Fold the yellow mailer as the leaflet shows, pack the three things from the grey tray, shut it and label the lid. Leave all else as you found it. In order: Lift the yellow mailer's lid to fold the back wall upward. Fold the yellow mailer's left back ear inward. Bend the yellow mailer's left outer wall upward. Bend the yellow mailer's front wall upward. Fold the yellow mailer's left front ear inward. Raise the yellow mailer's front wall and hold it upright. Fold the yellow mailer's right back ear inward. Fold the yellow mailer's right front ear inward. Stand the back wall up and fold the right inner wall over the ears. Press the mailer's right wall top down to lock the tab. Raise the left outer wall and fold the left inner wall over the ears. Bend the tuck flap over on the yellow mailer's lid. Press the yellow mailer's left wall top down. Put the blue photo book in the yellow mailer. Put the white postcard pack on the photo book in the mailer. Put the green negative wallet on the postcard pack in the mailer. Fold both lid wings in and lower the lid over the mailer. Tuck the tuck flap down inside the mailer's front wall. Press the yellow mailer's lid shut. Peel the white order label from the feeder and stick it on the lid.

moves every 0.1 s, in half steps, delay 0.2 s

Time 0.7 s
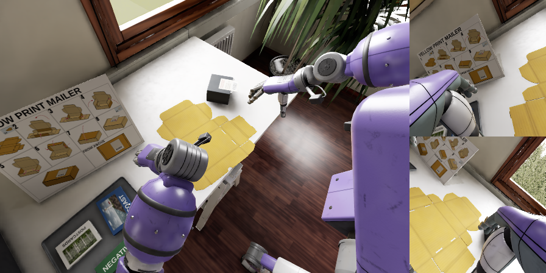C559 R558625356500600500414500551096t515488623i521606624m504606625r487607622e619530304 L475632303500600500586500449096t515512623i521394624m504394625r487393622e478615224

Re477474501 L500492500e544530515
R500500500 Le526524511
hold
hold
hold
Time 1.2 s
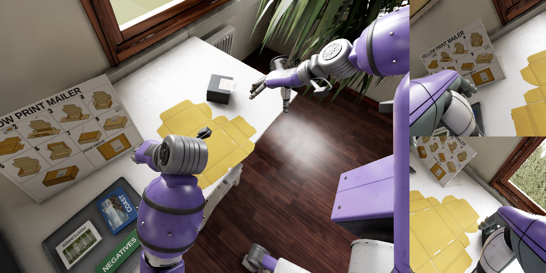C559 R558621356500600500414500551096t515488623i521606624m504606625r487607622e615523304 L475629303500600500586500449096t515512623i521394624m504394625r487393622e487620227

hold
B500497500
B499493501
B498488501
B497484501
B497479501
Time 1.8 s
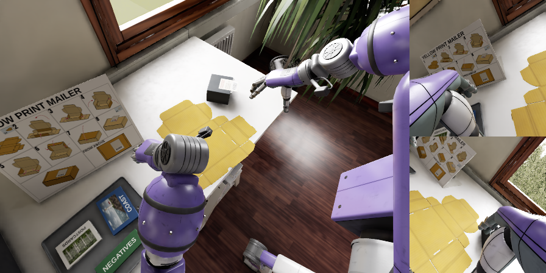C559 R559621357500600500414500551096t515488623i521606624m504606625r487607622e617523306 L476629304500600500586500449096t515512623i521394624m504394625r487393622e488620229

B496475502
B496472503
B496469503
B495467502
B494464502
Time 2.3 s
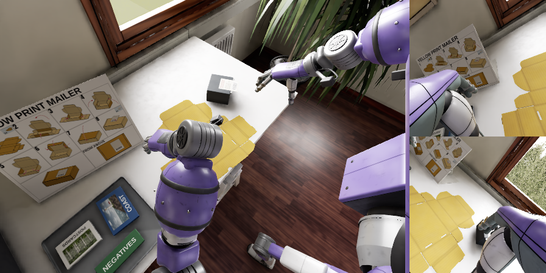C559 R566621367500600500414500550096t515488623i521606624m504606625r487607622e624523317 L484629314500600500587500450096t515512623i521394624m504394625r487393622e497620239

B494462503
L502500501 B495462503
B495461503
B495462503
B494463503
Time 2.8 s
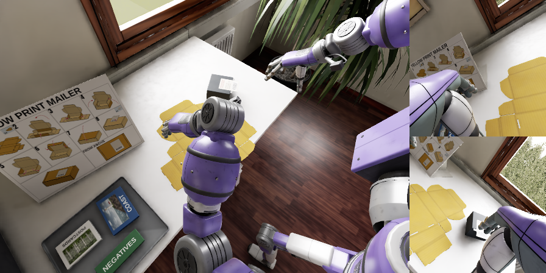C559 R577621382500600500413500549096t515488623i521606624m504606625r487607622e636523333 L495629328500600500587500451096t515512623i521394624m504394625r487393622e509620254

B494465503
B495467503
B496468503
B496471502
B496475502
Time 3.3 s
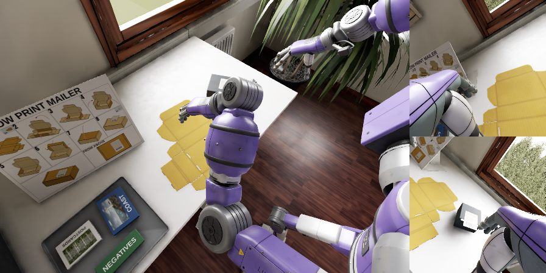C559 R587621397500600500413500548096t515488623i521606624m504606625r487607622e646523348 L506629342500600500588500452096t515512623i521394624m504394625r487393622e520620268

B497480502
B498484501
R498500499 B498489501
B499493501
hold
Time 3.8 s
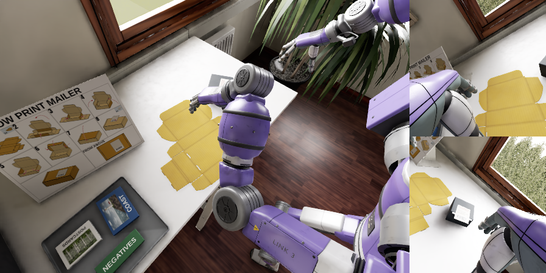C559 R594621406500600500412500548096t515488623i521606624m504606625r487607622e652523357 L512629351500600500588500452096t515512623i521394624m504394625r487393622e527620275

hold
hold
E510499
E535496
E569492
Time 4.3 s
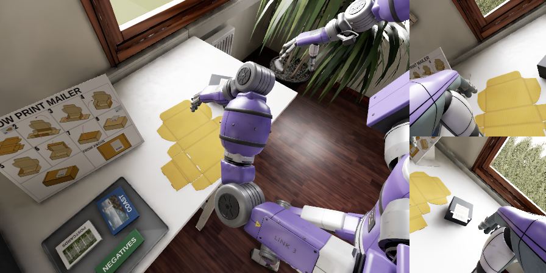C559 R594621407500600500412500548096t515488623i521606624m504606625r487607622e652523357 L513629351500600500588500452096t515512623i521394624m504394625r487393622e527620276

E599489
E613487
E608487
E583490
hold
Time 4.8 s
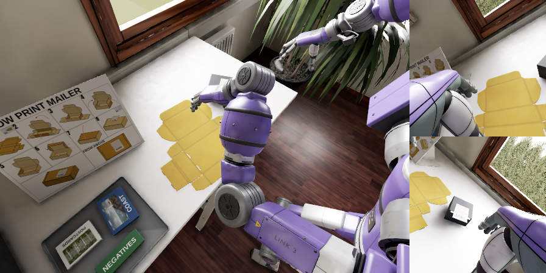C559 R594621407500600500412500548096t515488623i521606624m504606625r487607622e652523357 L513629351500600500588500452096t515512623i521394624m504394625r487393622e527620276

hold
hold
hold
hold
hold
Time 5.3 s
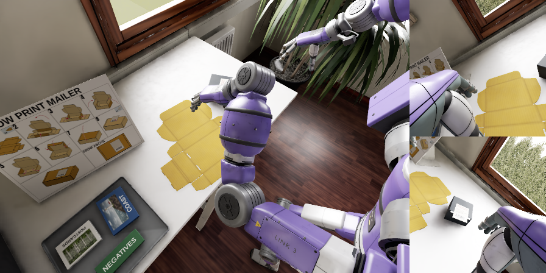C559 R594621407500600500412500548096t515488623i521606624m504606625r487607622e652523357 L513629351500600500588500452096t515512623i521394624m504394625r487393622e527620276

hold
Rt502501500i500502499
Rt527518502i501506497m500506499r500502499
Rt554548492i503523487m500519496r499511496
Rt556575473i505533479m500533488r497525488
Rt523587456i505532475m500533484r496528484
Rt487570459i503520481m501522486
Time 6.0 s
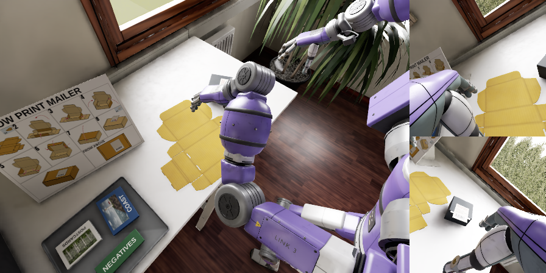C559 R594621407500600500412500548078t570532615i524624615m504627621r486620617e652523357 L513629351500600500588500452096t515512623i521394624m504394625r487393622e527620276

Rt477540476i501508492m501510491r498510492
Ri500504495m500507492r499508492
Ri500503496r499506493
Rt496502499
Rt498501500i500500499 L498508497502498493500
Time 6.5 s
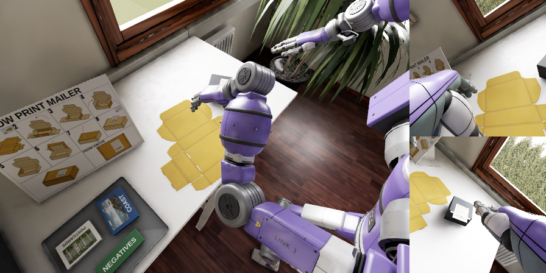C559 R594621407500600500412500548030t558603575i526643597m504652603r483644599e652523357 L513629351500600500588500452096t515512623i521394624m504394625r487393622e527620276

L493522490508494481500
L487536482515490466500e500534470
L482548473521484451500e499544456
L477558463528476441500e506556442
L468564449534466432500e513568428
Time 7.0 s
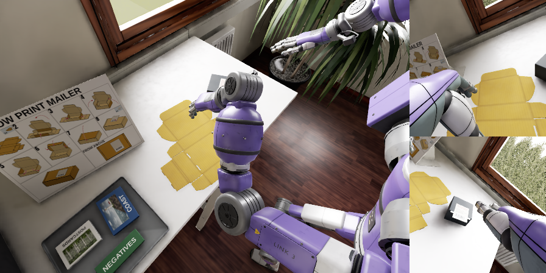C559 R594621407500600500412500548030t556604575i526643596m504653602r482645597e652523357 L511635348522597510589484458096t515512623i521394624m504394625r487393622e527626270

Rt500500499 L462560436537460427500e518570418
L452556421540452427500e527568409
L443550405540446430500e535564401
L438542392539444435500e538556398
L438532382536444442500e541546401
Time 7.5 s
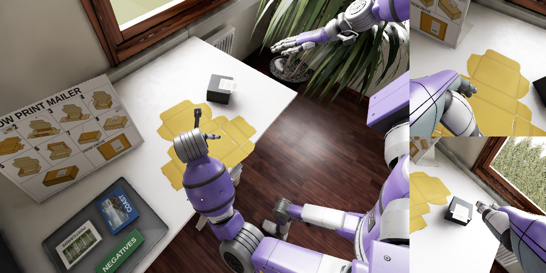C559 R594621407500600500412500548030t555604574i526643596m504653602r482645597e653523357 L501649332561555557576439478096t515512623i521394624m504394625r487393622e533644247

L437522374533446450500e543536405
L444514380529452458500e540524417
L454506397523460470500e534514432
L466504415517468477500e528510444
L478500444510480487500e518504464
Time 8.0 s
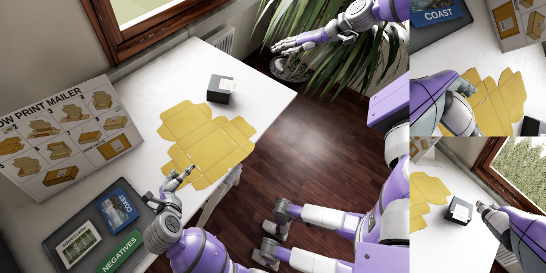C559 R594621407500600500412500548030t556603574i526643596m504653602r482645597e653523357 L486653302541511591553416486096t515512623i521394624m504394625r487393622e544653224

L488500471505490494500
hold
hold
hold
hold
hold
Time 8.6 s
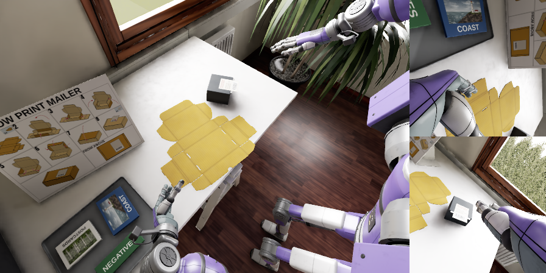C559 R594621407500600500412500548030t556603574i526643596m504653602r482645597e652523357 L482652295532504595548414487096t515512623i521394624m504394625r487393622e546654219

hold
R498502501
R494506499501498502500
R489510498501494502500
R483516498502492503500
R478524497504490505500
R472530496502488506500
R466534495503486508500
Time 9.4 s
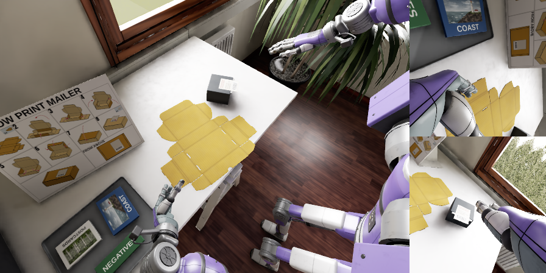C559 R591624407498600501410498544030t556603574i526643596m504653602r482645597e654527361 L482652295532504595548414487096t515512623i521394624m504394625r487393622e546654219

R461536495506486508500
R454540489507484510500
R450542487507484510500
R446546486508484511500
R444548482510484513500
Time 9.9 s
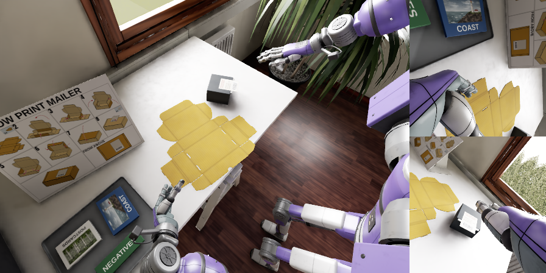C559 R581634405491599505406490531030t556603574i526643596m504653602r482645597e656539373 L482652295532504595549414487096t515512623i521394624m504394625r487393622e546654219

R443546478508484514500e514592545
R441546475508486514500
R438546472511488514500
R440544470512490513500e509614528
R440542468511492512500e501622522
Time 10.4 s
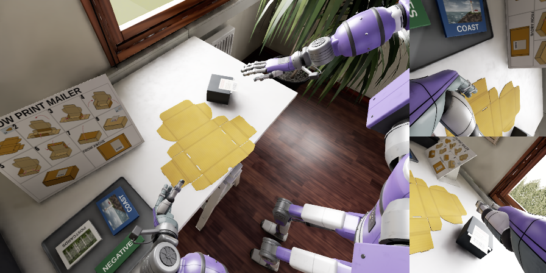C559 R565646400479597511404477517030t556603574i526643596m504653602r482645597e657563384 L482652295532504595549414487096t515512623i521394624m504394625r487393622e546653219

R442540466510492510500e498626511
R446540466509494508500
R449536463509496508500
R454536462506498505500e487624482
R457534460505498504500e485626471
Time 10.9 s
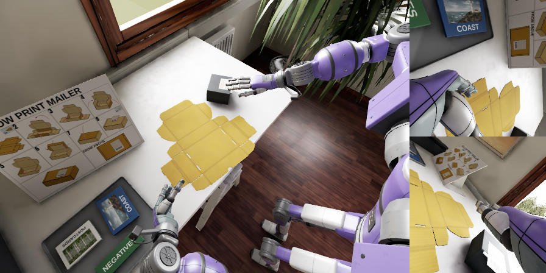C559 R550657391469593518406467508030t556603574i526643596m504653602r482645597e657596386 L482652295532504595549414487096t515512623i521394624m504394625r487393622e546654219

R464536459e481624459
R467534457502500499500e480618450
R473532455500498497500e476608443
R477532453499496496500e473602435
R481532452498496494500e474594429
